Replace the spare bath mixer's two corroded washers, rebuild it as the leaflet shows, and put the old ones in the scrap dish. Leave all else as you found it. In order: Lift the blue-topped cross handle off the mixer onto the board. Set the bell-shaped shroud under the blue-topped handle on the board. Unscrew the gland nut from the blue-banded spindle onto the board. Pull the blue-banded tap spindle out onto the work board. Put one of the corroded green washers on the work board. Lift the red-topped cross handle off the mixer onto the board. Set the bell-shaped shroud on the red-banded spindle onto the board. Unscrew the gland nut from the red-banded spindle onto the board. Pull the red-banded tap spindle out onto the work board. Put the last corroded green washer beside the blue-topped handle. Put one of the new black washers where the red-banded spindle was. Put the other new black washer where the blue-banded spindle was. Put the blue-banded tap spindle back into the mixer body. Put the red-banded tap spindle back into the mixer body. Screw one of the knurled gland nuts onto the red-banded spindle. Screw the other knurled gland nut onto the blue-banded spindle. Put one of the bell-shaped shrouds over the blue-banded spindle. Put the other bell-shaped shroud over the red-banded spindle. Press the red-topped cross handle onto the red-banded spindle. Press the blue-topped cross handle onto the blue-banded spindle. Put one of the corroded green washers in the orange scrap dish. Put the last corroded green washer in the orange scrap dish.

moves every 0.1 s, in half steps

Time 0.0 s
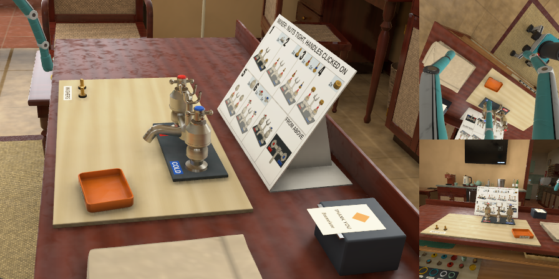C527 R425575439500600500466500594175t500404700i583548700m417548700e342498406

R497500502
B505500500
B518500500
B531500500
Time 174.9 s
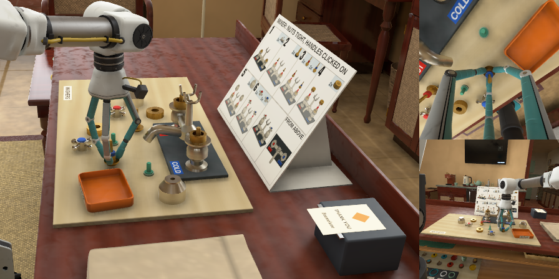C527 R453647519500600500413500450019t500485699i515509700m487508700e402555448

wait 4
R498502501
hold
hold
R498484501
R498468501
R498458501
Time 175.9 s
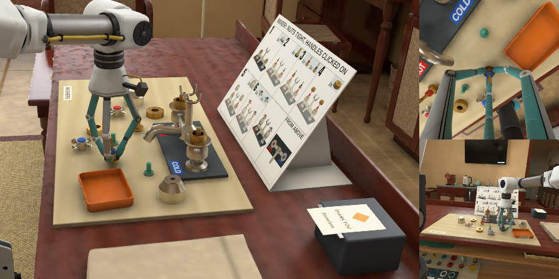C527 R453645519500600500413500450019t500485699i515508700m487508700e402554448

R498462501
R498476501
hold
hold
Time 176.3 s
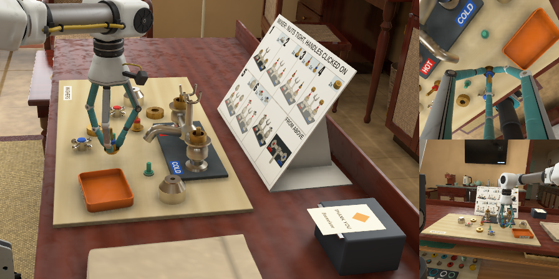C527 R453640519500600500413500450019t500485699i515508700m487508700e403552447

hold
R510480500
R527462500
R556444500
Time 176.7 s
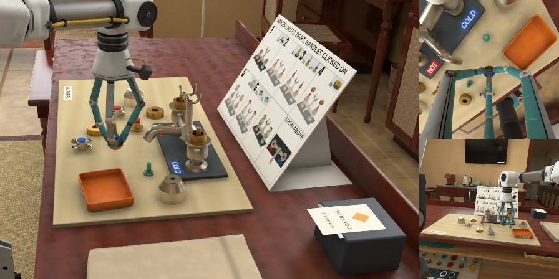C527 R456636518500600500413500450019t500485699i515508700m487508700e404552447

R579438498
R596436498
R604438498
R605444497
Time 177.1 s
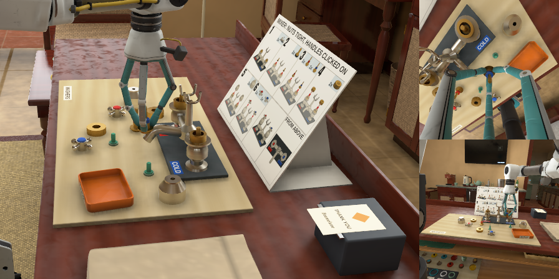C527 R474625518499600500413500450019t500485699i515508700m487508700e410548453

R608448497
R605456497
R598466497
R579484498
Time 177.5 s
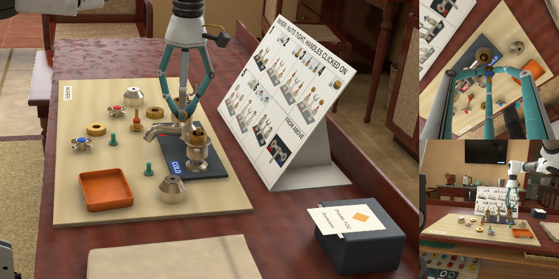C527 R493618517499600500413499450019t500485699i515508700m487508700e419544465

R559500497
R533514499
R512518499
R500514500
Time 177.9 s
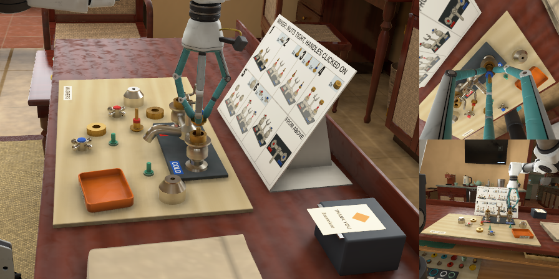C527 R499620517499600500413499450019t500485699i515508700m487508700e422543471

hold
hold
R497500502499500498500
hold
hold
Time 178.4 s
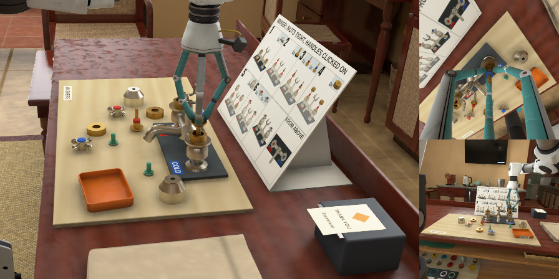C527 R499620517500600500413500450019t500485699i515508700m487508700e422544471

hold
hold
hold
R496498501
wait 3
R496502501
R496504501
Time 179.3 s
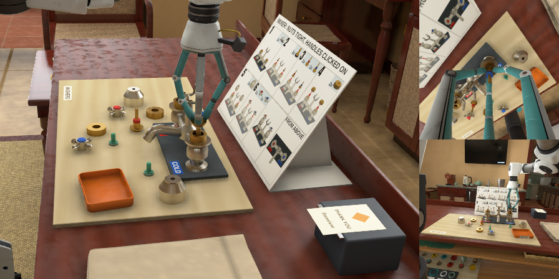C527 R499620517500600500413500450019t500485699i515508700m487508700e422544471

R496508501
R497510502
R497512502
R498510501
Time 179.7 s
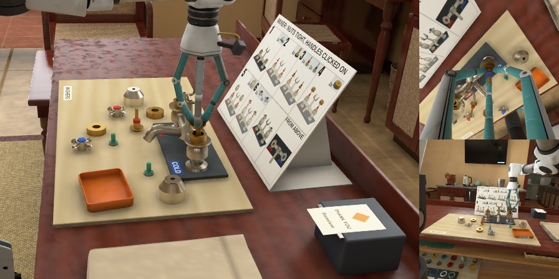C527 R499622517500600500413500450019t500485699i515508700m487508700e422544471

R498506501
hold
hold
hold
R497504500
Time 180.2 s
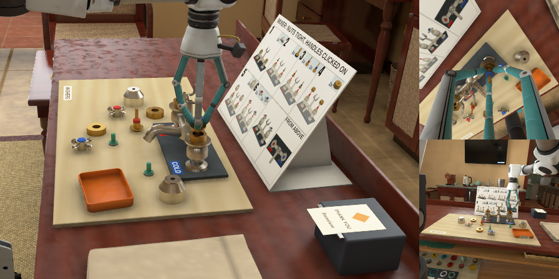C527 R499623517500600500413500450019t500485699i515508700m487508700e422545471

R497510500
R497514500
R498514501
R497514502
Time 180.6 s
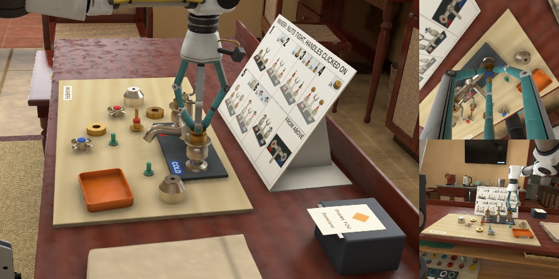C527 R499625517500600500413500450019t500485699i515508700m487508700e422545472

R497512502
R496508501
hold
hold
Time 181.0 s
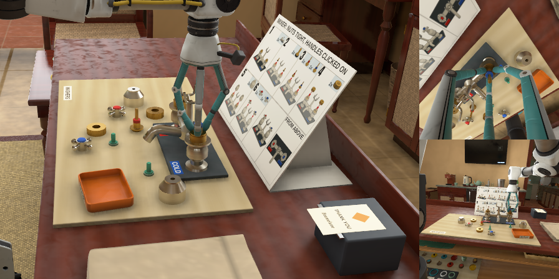C527 R499626517500600500413500450019t500485699i515508700m487508700e421546472

Rt500508498
Rt500505499i491495497m508495497
Rt500499500i498499499m501499499
Rt500495500i502502499m496502499
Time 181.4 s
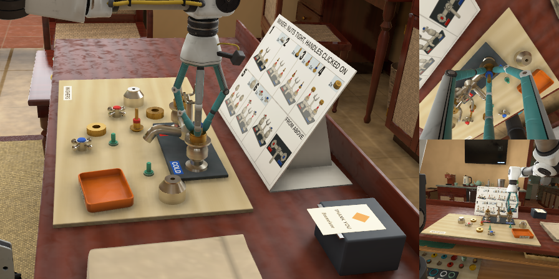C527 R499627517500600500413500450019t500485699i515508700m486507700e421546472

R498500501t500494501i503502500m495503500
Rt500495500
Rt500498500m498502500
hold
hold
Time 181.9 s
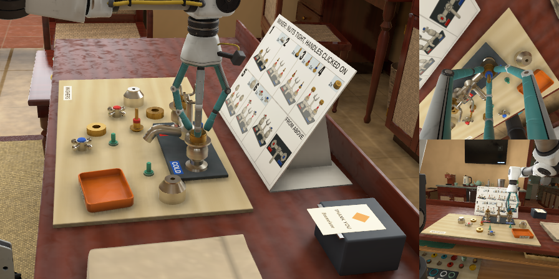C527 R499627517500600500413500450029t500479699i518510700m482510699e421546472

R497482502
R497462502
R496436501
R494420502500498500500
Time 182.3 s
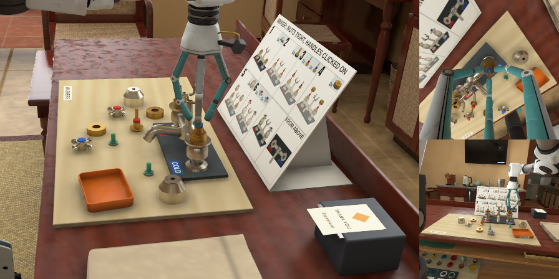C527 R499619517501600500413500450029t500479699i518510700m482511699e422544471

R483420517500484500500
R466432539501470502500
R445452564501458502500
R428468582500456500500
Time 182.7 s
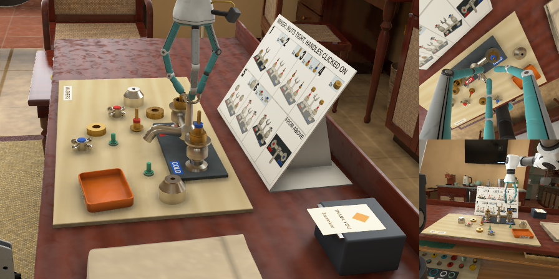C527 R493608524500600500424500435029t500479699i518510700m482511699e422540469

R419484594500454500500
R416498596498454501500
R416512596500454503500
R418524595500456503500
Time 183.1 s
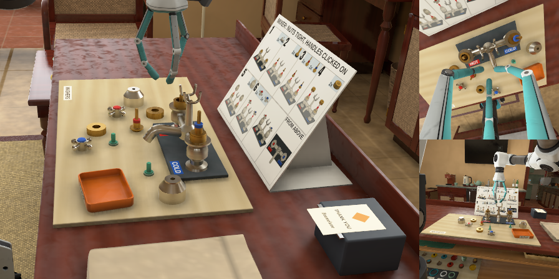C527 R478607541501600500446500416029t500479699i518510700m482511699e423542471

R420538591501456502500
R424552586500456500500e497538534
R434568576500454500500
R443582565501454502500
